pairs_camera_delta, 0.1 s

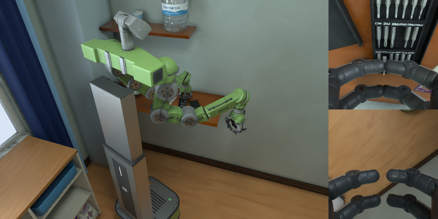R 429 128 1463, 5 79 61, -49 -51 70, 8, tips 18 -12 130, 18 12 130, -18 12 131, -18 -11 131. L 182 -110 2020, 9 54 84, -99 -5 14, 0, tips 18 8 130, 18 -6 131, -18 -6 130, -18 6 130. Base. Camera 2093, -4 -79 -61

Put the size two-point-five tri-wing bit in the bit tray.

R: position x=+0 y=+0 z=+0 rotation rx=+0.0 ry=+0.0 rz=-0.1 grip=-1 thumb thumb_x=+0 thumb_y=+1 thumb_z=+0 index index_x=+0 index_y=+0 index_z=+0 middle middle_x=+0 middle_y=+0 middle_z=+0 ring ring_x=+0 ring_y=+0 ring_z=+0 | L: position x=+0 y=+2 z=+1 grip=+1 thumb thumb_x=+0 thumb_y=-4 thumb_z=-2 index index_x=+0 index_y=+7 index_z=-5 middle middle_x=+0 middle_y=+7 middle_z=-4 ring ring_x=+0 ring_y=-8 ring_z=-4 | base forward=+0 left=+0 turn_left=+0.0
